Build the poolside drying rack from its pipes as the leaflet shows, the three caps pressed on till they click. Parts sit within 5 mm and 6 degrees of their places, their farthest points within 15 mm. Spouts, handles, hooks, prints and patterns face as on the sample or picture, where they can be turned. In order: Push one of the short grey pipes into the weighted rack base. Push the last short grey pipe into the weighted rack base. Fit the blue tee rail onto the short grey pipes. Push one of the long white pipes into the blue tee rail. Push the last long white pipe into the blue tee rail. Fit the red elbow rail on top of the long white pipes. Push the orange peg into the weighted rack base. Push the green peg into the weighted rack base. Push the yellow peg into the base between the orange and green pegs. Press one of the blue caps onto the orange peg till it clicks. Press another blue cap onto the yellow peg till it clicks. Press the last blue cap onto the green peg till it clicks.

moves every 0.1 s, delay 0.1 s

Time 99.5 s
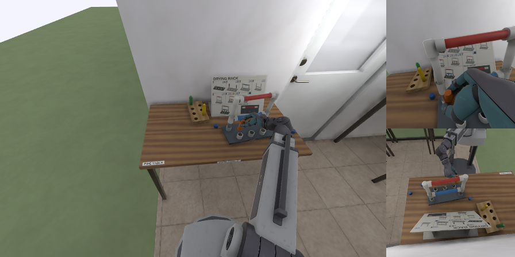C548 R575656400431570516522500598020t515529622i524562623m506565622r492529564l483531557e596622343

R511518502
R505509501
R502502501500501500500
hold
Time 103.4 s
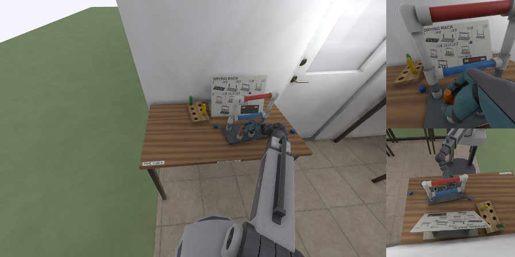C548 R579669403433573515525503597022t516528622i524564623m507566623r492529565l483531557e597631345

Rt500499500i500501500m500501500r500500499
Rt500499500i500502500m500502500
Rt500496500i500504500m500504500
hold
Rt500498500i500504500m500502500r500500503l500500502
Rt500501500i500502500m500499500r500499505l499500509
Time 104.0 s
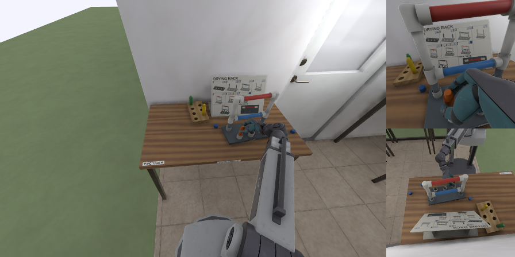C548 R578669403433573515525503597030t516524622i524567623m507570623r492528565l483531557e597631345

R499494500t499498500i500505500m500503500r499502509l499500506
R496486499t499496500i500506500m500505500l500500506
R489480499r499501504l500501506
R482477500501500500500r500501504l500502506
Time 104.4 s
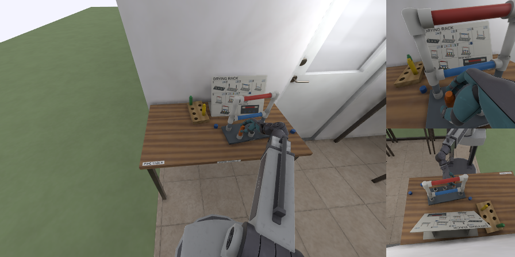C548 R578667402433573515525503597035t515522622i524573623m507573623r492530573l482531564e596629345

R476482501l500502505
R471492500502500500500r500501502
R475501500
R484506500l500500501
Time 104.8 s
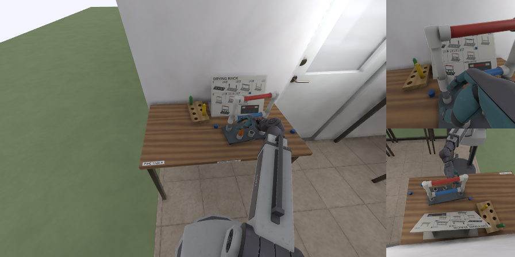C548 R568660402434573517526501597040t515520622i524575623m507575623r492531578l482532570e588624343

R493509500
R498511500
R500515501
R500518502
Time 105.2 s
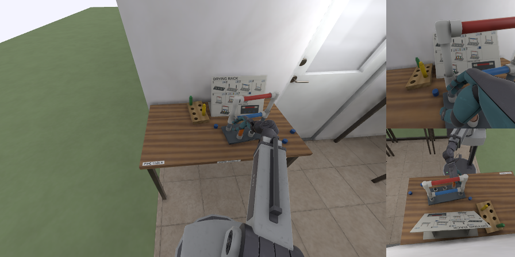C548 R564662402435574518526500597040t515520622i524575623m507575623r491531578l483532569e584626343

R499520501l498501503
R498521501l497501503
R497520501l496501504
R497519501l495501504
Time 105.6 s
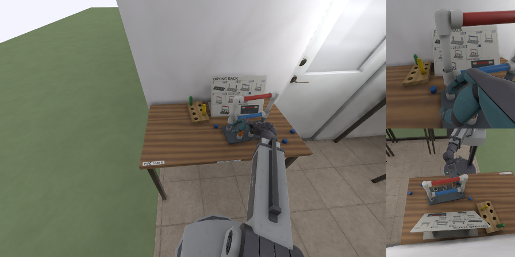C548 R565667402437575518526499597040t515520622i524575623m507575623r491531579l486532568e584629343

R497516501
Rl494501504
Rl494501505
R497512502499499506500r500500498l496502505
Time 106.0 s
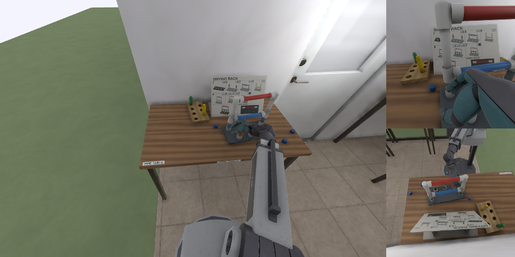C548 R565669403438576518526498597040t515520622i524575623m507575623r491531579l484531569e583631344

Rr501500498l497503505
R496511501l497503505
R496504501l496503505
R497494501r501499497l495503505
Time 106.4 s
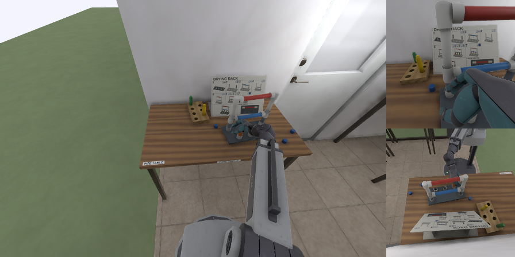C547 R565667404439577519526497596040t515520622i524575623m507575623r491532579l483531570e583628345

R497485501l495503505
R499478500r500499499l499501501
R498470498r500500501l503499498
R496461497500500502500l504500498
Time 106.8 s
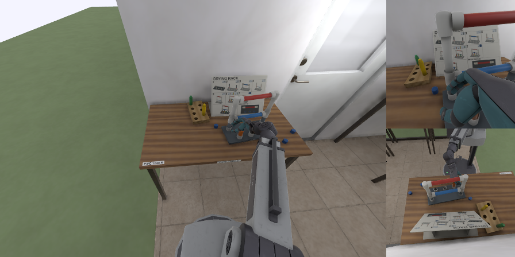C548 R563664401435574517526500597040t515520622i524575623m507575623r492531577l478534574e583626342

R492454496500501502500l503500499
R488450496l501499499
R483449499500502501500l501499499
R479450502500503501500
